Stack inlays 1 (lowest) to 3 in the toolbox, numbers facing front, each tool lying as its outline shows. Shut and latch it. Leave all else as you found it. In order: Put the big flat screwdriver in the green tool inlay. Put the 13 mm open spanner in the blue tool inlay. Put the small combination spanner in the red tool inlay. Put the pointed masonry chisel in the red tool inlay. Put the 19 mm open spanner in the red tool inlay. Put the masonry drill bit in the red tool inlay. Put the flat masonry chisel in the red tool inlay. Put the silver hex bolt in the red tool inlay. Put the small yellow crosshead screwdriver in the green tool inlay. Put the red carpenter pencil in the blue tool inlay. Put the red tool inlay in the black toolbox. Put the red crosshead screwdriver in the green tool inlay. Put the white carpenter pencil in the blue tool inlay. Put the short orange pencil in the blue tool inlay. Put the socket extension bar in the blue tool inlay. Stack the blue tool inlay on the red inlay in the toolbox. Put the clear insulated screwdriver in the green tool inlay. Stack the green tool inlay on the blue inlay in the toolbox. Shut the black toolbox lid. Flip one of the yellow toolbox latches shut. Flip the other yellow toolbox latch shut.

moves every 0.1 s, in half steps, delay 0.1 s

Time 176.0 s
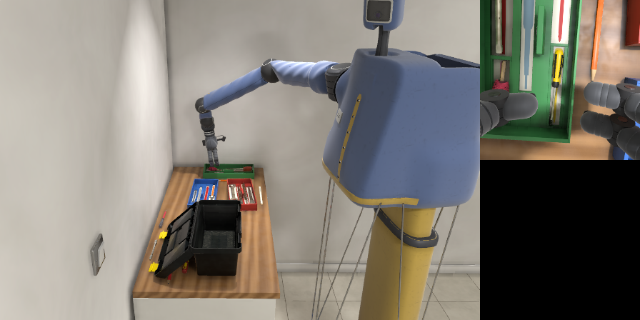C523 R469741805518598500501500400040t500468659i515531660m485531660e544600776

R504472499t500506500i500495500m500495500
R503446496m500495500
R502420490i500495500m500495500
R504404478500502500500t500502500
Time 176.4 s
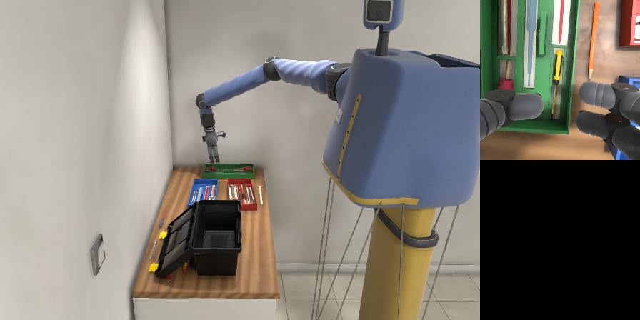C523 R469731804518598500501500400029t500474659i515525660m485525660e549596779

R502410452500502502500t500502500
R501430425500500502500t500501499i500498500m500497499
R500458403500500502500t500501500i500499500m500499500
R500482392500500502500t500502499i500498499m500498499e498494502
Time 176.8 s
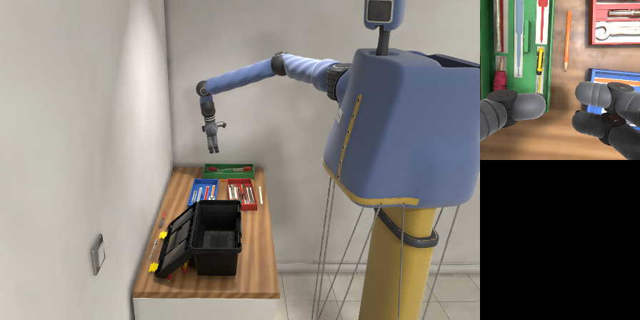C523 R469716789515599501500501400024t500476658i515522660m485522660e557592782

R499494388498500502500t500501500i500500501m500501500e490496496
R499496386497500504500e486500498
R501498387497500504500i500501501
R501498387497500504500
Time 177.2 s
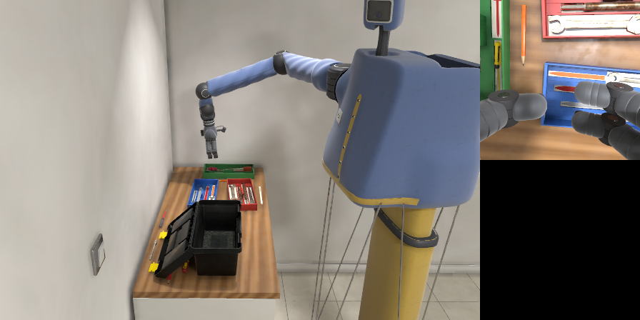C523 R468715765512599501500501400023t500477658i515522660m485523660e557591782

R501498387497500504500
R501498387497500504500
R501498387497500504500
R501498389497500504500
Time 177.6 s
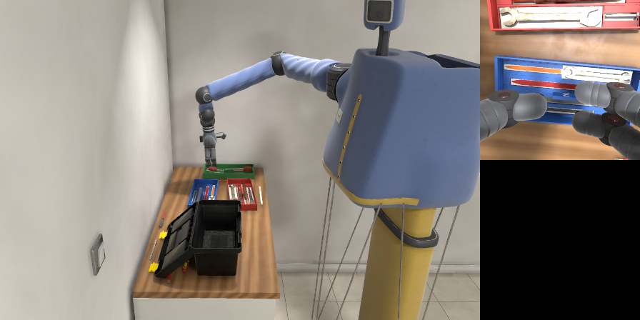C523 R468715740509600501500501400023t500477658i515523660m485523660e552592780

R503498389e458502483
R503496389497500504500e455500480
R501496389e453506478
R501496389499500504500e449506475
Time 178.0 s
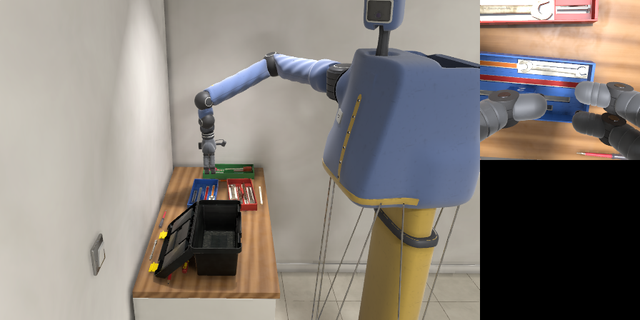C523 R467715716507600501500501400023t500477658i515523660m485523660e542592776

R501496389499500504500
R501496389497500504500
R500498391497500504500
R502496391499500504500e440508461
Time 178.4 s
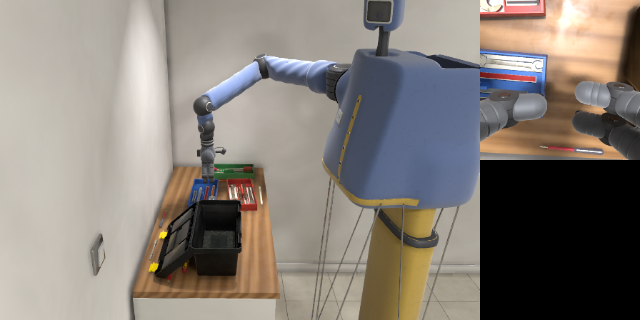C523 R467715692503600501500501400023t500477658i515523660m485523660e529594768

R502496393499500504500e440506459
R501496401497500504500e444510458
R503498423e457508466
R503498448500500502500
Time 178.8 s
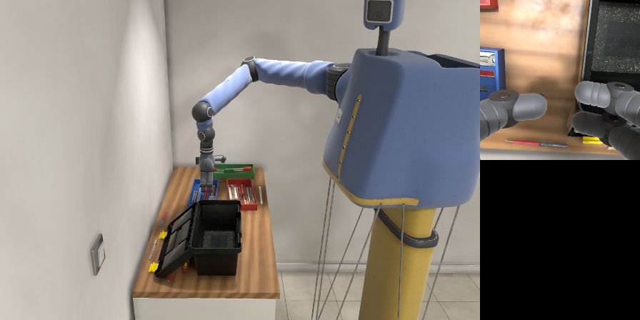C523 R466715671501600500500500400023t500477658i515523660m485523660e515596759

R502496474
R503496492
hold
hold
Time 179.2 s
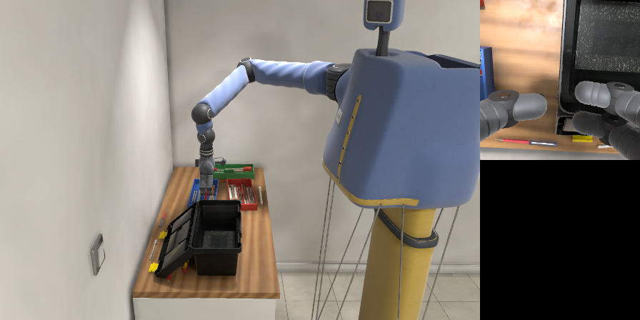C523 R466715668500600500500500400023t500477658i515523660m485523660e513596757

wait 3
R502498498
hold
R502498498
hold
hold
